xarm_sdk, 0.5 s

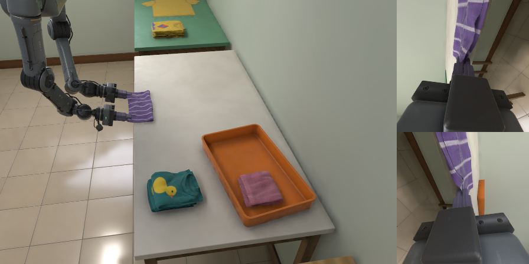R 280 -102 11, 97 0 -26, 26 0 97, 3. L 280 102 10, 96 0 -26, -26 0 -96, 6. Base. Camera 415 -1387 933, 12 77 -63, 99 -16 0
right.set_servo_cartesian([279.8, -102.2, 10.9, 104.9, 0.0, 90.0])
right.set_gripper_position(29)
left.set_servo_cartesian([280.1, 102.0, 10.2, -105.3, 0.1, -90.3])
left.set_gripper_position(57)
base.move(0.0, 0.0, 0.0)

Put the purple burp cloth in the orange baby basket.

right.set_servo_cartesian([276.4, -102.3, 9.9, 104.8, 0.1, 90.0])
right.set_gripper_position(391)
left.set_servo_cartesian([275.8, 101.6, 9.0, -105.2, 0.1, -90.3])
left.set_gripper_position(42)
base.move(-0.1, 0.0, 0.0)
